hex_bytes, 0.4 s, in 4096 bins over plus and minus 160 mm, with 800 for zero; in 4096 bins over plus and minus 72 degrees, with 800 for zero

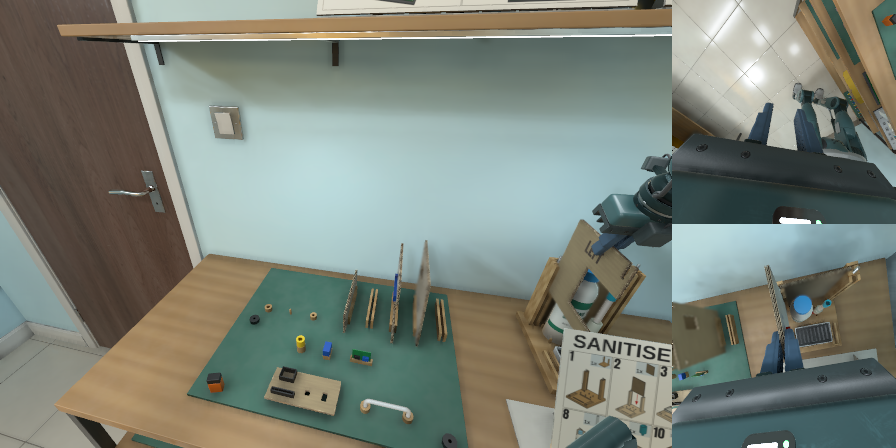R 492 305 439, 8 91 41, 98 0 -19, 5. L -433 244 22, 0 100 0, 91 0 41, 31. Base. Head -24 30. Camera 621, 0 50 87, 100 0 0

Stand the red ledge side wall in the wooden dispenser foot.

689803B2A7F480F7FBF3A800800800800800800B8A800800800800800
